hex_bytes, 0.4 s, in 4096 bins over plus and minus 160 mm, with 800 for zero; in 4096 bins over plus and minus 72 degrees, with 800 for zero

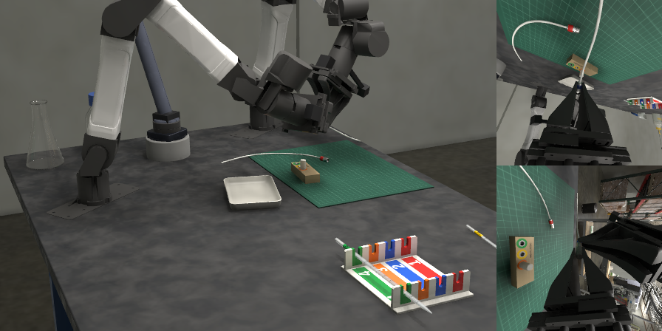R 122 469 1674, 66 43 61, 25 -90 35, 11. L 156 480 1701, -45 81 -38, 67 2 -74, 8. Camera 581, -1 32 95, 100 2 0

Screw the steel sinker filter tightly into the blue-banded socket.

7F681E800806801D04E258007FF800800800800FFF
